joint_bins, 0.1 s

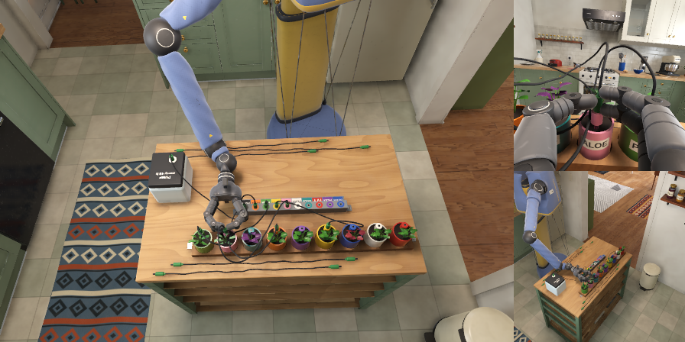R joints 49 68 -107 80 63 -31 170, 814 -766 1007, 94 -34 3, -34 -94 2, 3, tips 0 -15 160, 15 9 161, -15 12 161. Torso joints 913. Base. Camera 1236 -768 2071, -48 15 -87, 37 93 -4

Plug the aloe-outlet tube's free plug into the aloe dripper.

128 128 128 129 128 128 127 0 128 128 128 128 128 128 128 128 128 128 128 128 128
